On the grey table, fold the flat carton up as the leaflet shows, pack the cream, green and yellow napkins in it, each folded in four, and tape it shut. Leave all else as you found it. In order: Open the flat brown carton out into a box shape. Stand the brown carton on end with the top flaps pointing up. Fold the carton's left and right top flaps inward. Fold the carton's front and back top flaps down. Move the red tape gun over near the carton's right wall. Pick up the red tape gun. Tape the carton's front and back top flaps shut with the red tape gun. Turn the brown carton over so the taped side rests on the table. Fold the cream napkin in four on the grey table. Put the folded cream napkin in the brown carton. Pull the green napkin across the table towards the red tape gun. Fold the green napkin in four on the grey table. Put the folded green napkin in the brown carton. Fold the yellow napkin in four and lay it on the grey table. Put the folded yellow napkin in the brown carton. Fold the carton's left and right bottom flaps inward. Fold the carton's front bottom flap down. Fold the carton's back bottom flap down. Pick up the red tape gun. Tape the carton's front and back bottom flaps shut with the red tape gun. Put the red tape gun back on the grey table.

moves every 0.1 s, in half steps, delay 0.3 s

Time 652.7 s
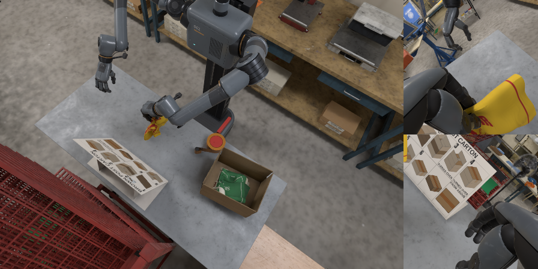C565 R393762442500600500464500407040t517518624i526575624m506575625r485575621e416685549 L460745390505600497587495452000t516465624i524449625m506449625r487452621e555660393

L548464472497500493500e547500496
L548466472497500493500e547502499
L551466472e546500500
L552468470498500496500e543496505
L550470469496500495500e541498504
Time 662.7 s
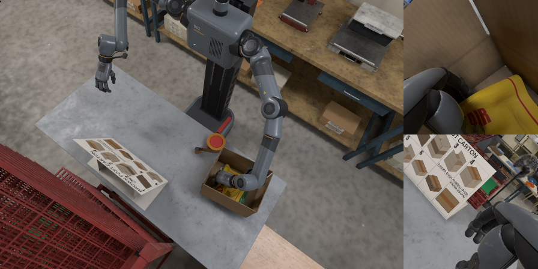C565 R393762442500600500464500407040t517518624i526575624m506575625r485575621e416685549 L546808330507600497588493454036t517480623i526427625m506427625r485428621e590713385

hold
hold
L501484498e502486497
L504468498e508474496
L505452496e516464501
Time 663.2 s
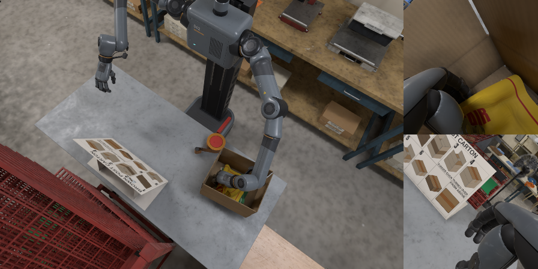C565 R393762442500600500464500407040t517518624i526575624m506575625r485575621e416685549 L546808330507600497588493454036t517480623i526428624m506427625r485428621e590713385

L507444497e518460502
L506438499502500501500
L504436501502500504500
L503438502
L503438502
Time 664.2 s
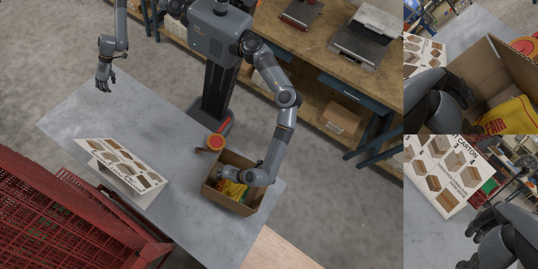C565 R393762442500600500464500407040t517518624i526575624m506575625r485575621e416685549 L549778330504600498589495454036t517480623i526428624m506427625r485428621e599694388

L503438499503500502500
L504438498
L502440497502500504500
L502448497
L504460498
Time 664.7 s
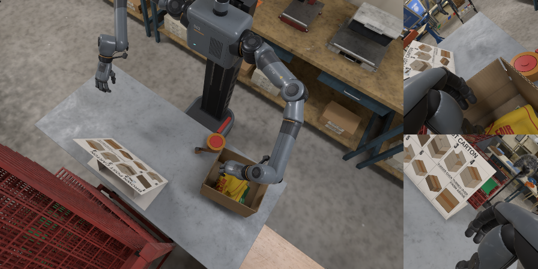C565 R393762442500600500464500407040t517518624i526575624m506575625r485575621e416685549 L549761329502600499589498454036t517480623i526428624m506427625r485428621e603688390

L503472499
L500480500
L500490500
hold
hold
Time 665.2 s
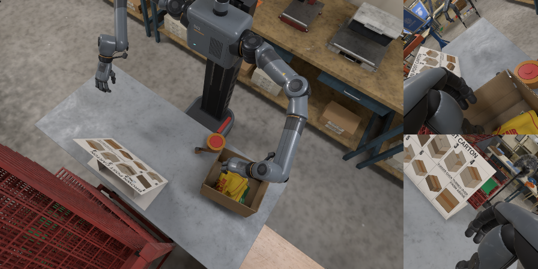C565 R393762442500600500464500407040t517518624i526575624m506575625r485575621e416685549 L550751329501600500589499454036t517480623i526428624m506427625r485428621e604685392

Li500499500
Lt515492501i501489501m500496501r500499501
Lt540475494i503468497m500480503r499487502
Lt551455478i506445484m500445495r497462498
Lt537441462i506447476m500431480r495445487
Lt503439456i504463476m500446475r495446476
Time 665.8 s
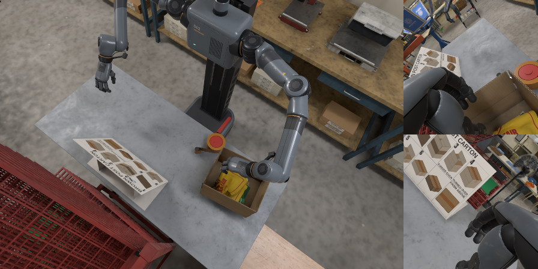C565 R393762442500600500464500407040t517518624i526575624m506575625r485575621e416685549 L550751329501600500589499454037t525476624i526421625m506424625r485427621e604685392

Lt486459470i502483485r496466479
Lt484480486m500491491
Lt494495497i500498497m500496496r499494494
Rt500498500i500503500m500503500r500502500 L498498499499500502500t497498499
R499498494500496500500t500492500i501508500m500508500r499508500 L492498497497498505500i500499499
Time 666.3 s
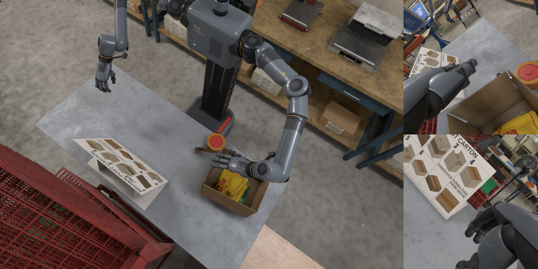C565 R393762442500600500464500407040t517518624i526575624m506575625r485575621e416685549 L550751329501600500589499454028t560399575i533358598m506349604r478358600e604685392

R497496486498490499500t500487500i501513500m500513500r499513500 L483496496490494510500e510490507
R496496481497486501500t500483500i502516500m500516500r499516500 L473494493485492514500
R498496479497484501500t500482500i502517500m500518500r499516499 L462490496482490519500
R497494476496482499500t500482498i502517499m500518499r499514500 L455490498482490522500
R498492474496480499500t500487498i501512499m500514500r499514500 L452492503483490525500
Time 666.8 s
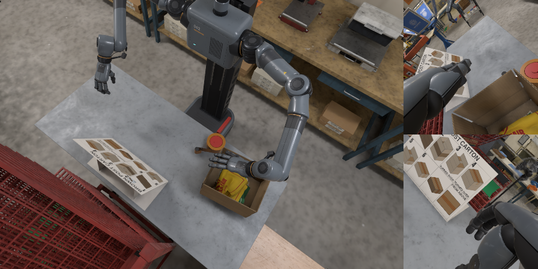C565 R393761440500600499470499405065t517506624i527588625m506588625r484588621e415686548 L546750328494600493590503457028t558397574i533357596m506347601r478356597e606684393

R497492473496480499500i501507499r499509500 L445492506483488525500
R495492472496480499500m500503500 L440490510483488525500
R495492472497480501500 L435490513486488524500
R497494473498480499500 L431490516489488524500
R497494473497480498500 L430492520489488519500
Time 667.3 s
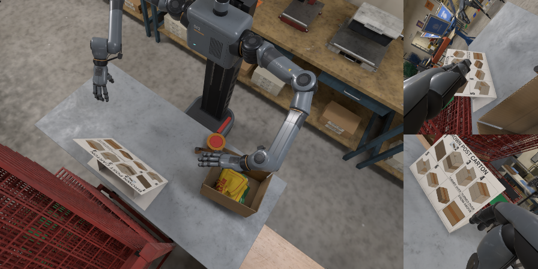C565 R392759432501600496488496401096t517488622i529606623m506607625r482606621e413688543 L531747328475594476592516465028t558397574i533357596m506347601r478355597e612684397

R495492472496480499500 L429494522489488516500
R495494472497480501500 L427496525490488515500
R497494473497480501500 L427502528492488509500
R497494473496480499500 L430510532493490503500
R495492472496480499500 L430516534493490495500
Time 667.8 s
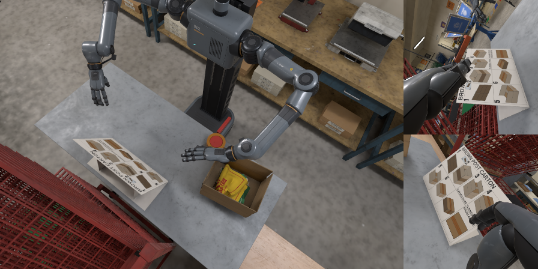C565 R391758425503600494507493400096t517487622i529606624m506607625r482607621e410692535 L512745333463585463592529474028t558397574i533357596m506347601r478355597e613685398

R495492472497480501500 L435526535495492487500
R495492472497480501500 L441532537496494481500
R495494472496480499500 L452536535500498476500
R495494472496480499500 L461536532502500472500
R495494475496482499500 L469534527503502471500e402424491
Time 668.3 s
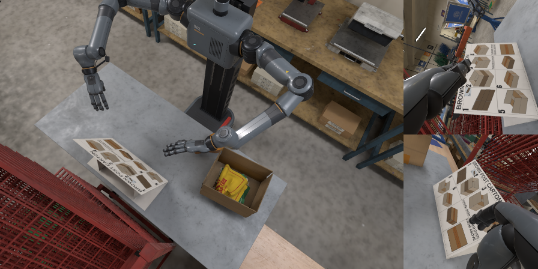C565 R390756417505600492526491404096t517487622i529606624m506607625r482607621e408696527 L494751341473586456596520481028t558397574i533357596m506347601r478355597e603682392

R497492473497482501500 L476528525504504469500e399428498
R497494473498480499500 L482522522504504469500e407444504
R497494473497480498500 L484518520508506471500e418462506
R497494473496480499500 L485512519512506472500e427476508
R495492472497480501500 L483504517514508473500e435486506
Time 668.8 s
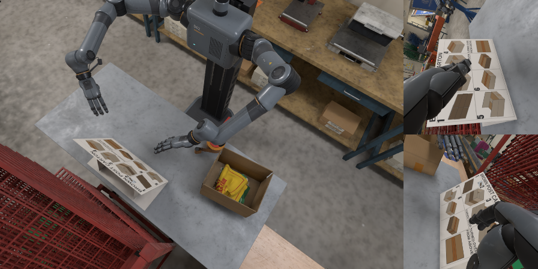C565 R389754410508599490543487411096t517487622i529606624m506607625r482607621e407701516 L486759349496591459598494479028t558397574i533357596m506347601r478355597e579665389

R495492472497480501500 L481496521515508474500e447496502
R495492472497482501500 L481488524518508478500e457506499
R497494476497484501500 L481482524521510480500e466514496
R498494479497486501500 L481476521523510484500e473518493
R497496483497488501500 L482472519521508488500e480518494
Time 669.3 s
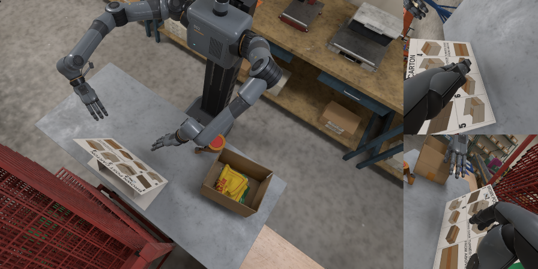C565 R388753402510599488559484421096t517487622i529606624m506607625r482607621e409704502 L482760354516594471592475470028t558397574i533357596m506347601r478355597e563662391

R499496487498490499500 L486472517517506490500e487518494
R500498490500492500500 L489476512512504494500e492516494
R500496493499494502500 L492482509509504497500e493512495
L497490505
R500500500500500500500
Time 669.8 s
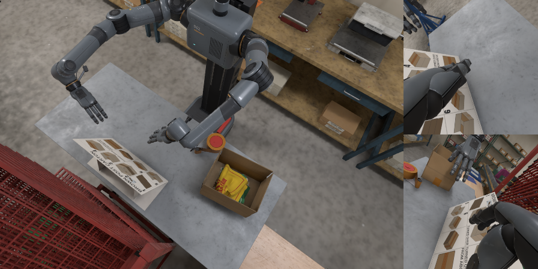C565 R388752398512598488567483428096t517487622i529606624m506607625r482607621e411705493 L478754359525596485586470459028t558397574i533357596m506347601r478355597e558666389

hold
hold
hold
B500500496
B500500490
B500500480
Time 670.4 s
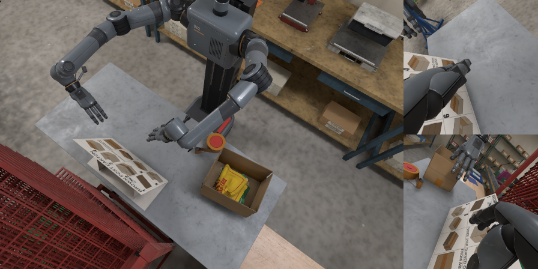C565 R387751398512598487568483429096t517487622i529606624m506607625r482607621e412705491 L478752360526596487586471457028t558397574i533357596m506347601r478355597e557667389

R498500503 L496498502 B500500471
L495498504 B500500463
R497500505 B500500457
B500500450
B500500444
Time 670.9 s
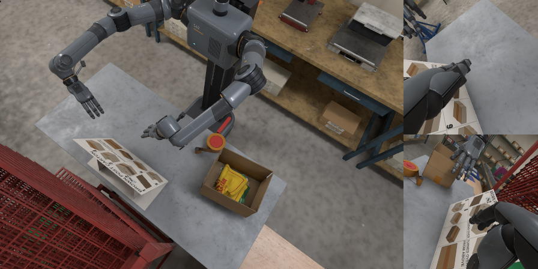C565 R380751410511599487562483424096t517487622i529606624m506607625r482607621e412705501 L466752365525596485582471451028t558397574i533357596m506347601r478355597e548667387

L499500502 B500500438
B500500433
R498500503 B500500428
B500500424
B500500420
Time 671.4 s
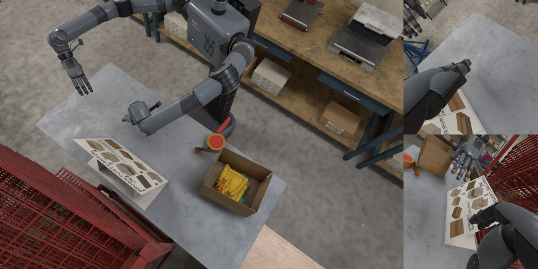C565 R363751446508598485544483412096t517487622i529606624m506607625r482607621e414705528 L438752384521596480570471434028t558397574i533357596m506347601r478355597e523667388

R502498501 B500500418
B500500416
B500500416
R502500501 B500500415
B500500416
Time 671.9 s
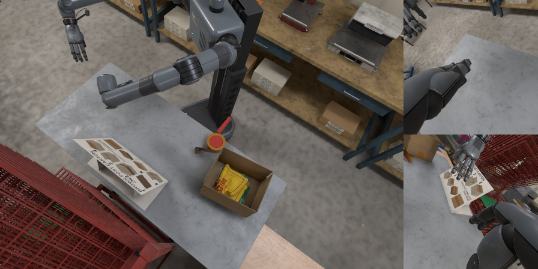C565 R354751500503598483517483403096t517487622i529606624m506607625r482607621e426705563 L407752418514596475547471417028t558397574i533357596m506347601r478355597e489667397

B500500418
B500500421
B500500424
B500500428
R501498498 B500500433
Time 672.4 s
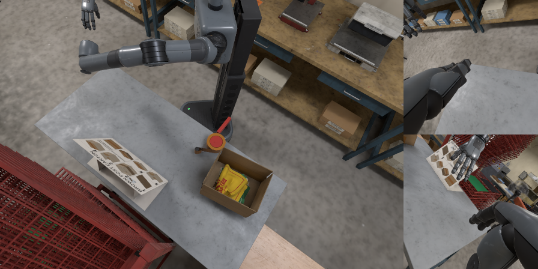C565 R361751556498598483486483402096t517487622i529606624m506607625r482607621e450705594 L388752462506596472520471406028t558397574i533357596m506347601r478355597e459667417

B500500439
B500500445
R499498497 B500500452
B500500460
R499500494 L501500496 B500500467
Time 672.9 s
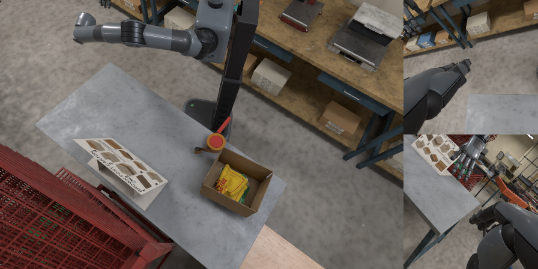C565 R380751598494598484463482409096t517487622i529606624m506607625r482607621e475705613 L382752500499596471496471404028t558397574i533357596m506347601r478355597e440667439

B500500474
B500500482
B500500490
R499500497 L499500497 B499500497
B494500500
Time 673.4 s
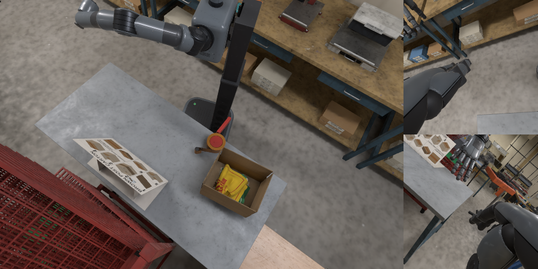C565 R391751615492598485452482414096t517487622i529606624m506607625r482607621e488705619 L383752518496596471485471405028t558397574i533357596m506347601r478355597e434667450

R499498497 B486500501
B477500501
B469500500
B462500500
B455500500
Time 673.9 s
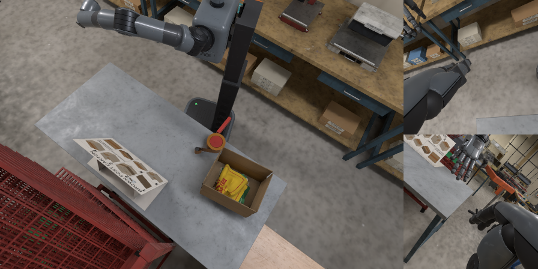C565 R396752614492598485452483414096t517487622i529606624m506607625r482607621e493705618 L387753517496596471484471406028t558397574i533357596m506347601r478355597e438667449

B449500500
L501498498 B443500500
B439500500
B435500500
B432500500
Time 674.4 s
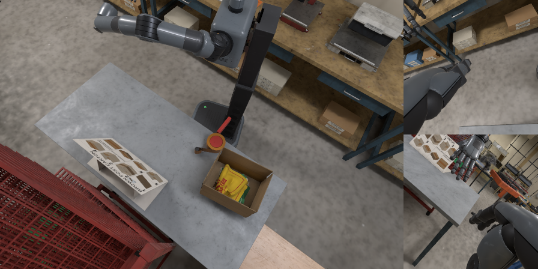C565 R421752606492598485452483414096t517487622i529606624m506607625r482607621e517705610 L412752509496596471484471406028t558397574i533357596m506347601r478355597e462667441

B430500500
B429500500
B429500500
B429500500
B431500500
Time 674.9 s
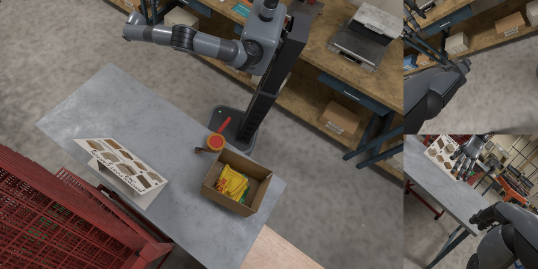C565 R456751594492598485452483414096t517487622i529606624m506607625r482607621e553705598 L447752497495596471485471406028t558397574i533357596m506347601r478355597e498667430

B434500500
B437500500
B442500500
B447500500
B453500500
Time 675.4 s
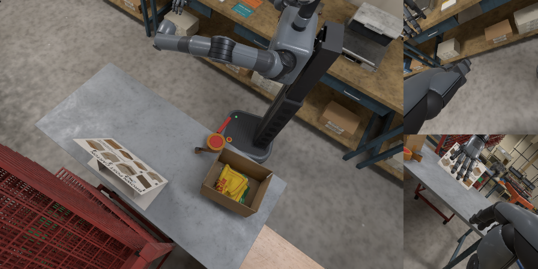C565 R491751583491598485452483414096t517487622i529606624m506607625r482607621e587705587 L482752486495596472485471406028t558397574i533357596m506347601r478355597e532667418

L497502501 B459500500
B466500500
B474500500
B482500500
B490500500
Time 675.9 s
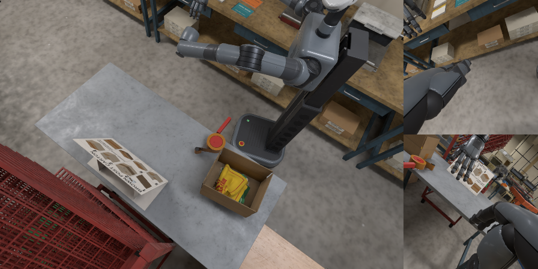C565 R515751575491598485452483414096t517487622i529606624m506607625r482607621e611705579 L506752478495596472485471405028t558397574i533357596m506347601r478355597e556667410

B497500501
B501500506
B501500513
B500500522
R501498496 B500500530
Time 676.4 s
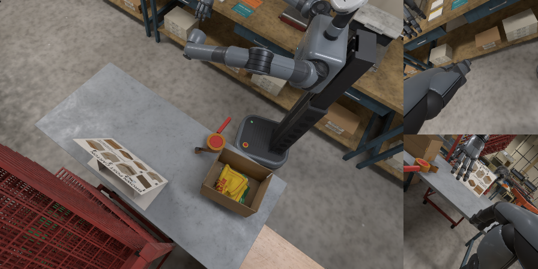C565 R519751573492598485452483414096t517487622i529606624m506607625r482607621e615705578 L510752476495596471485471405028t558397574i533357596m506347601r478355597e561667408

L502498494 B500500537
R499498494 B500500543
B500500548
B500500553
L501500498 B500500559
